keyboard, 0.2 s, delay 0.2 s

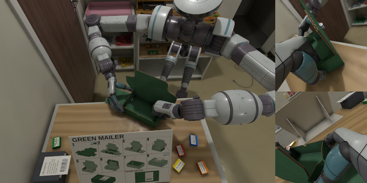R -53 767 523, 81 45 -38, -45 5 -89, 119, tips 19 -17 149, 30 134 151, 6 135 153. L 127 768 417, -7 100 4, 86 8 -50, 0, tips 22 -43 152, 25 -68 151, 9 -55 83. Base. Camera 818, 1 79 61, 100 -1 0

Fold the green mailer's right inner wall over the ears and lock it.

R> x3 thumb 1 9 3 index 0 -5 2 middle 0 -3 0 L> index 1 1 -1 middle 0 -2 -2
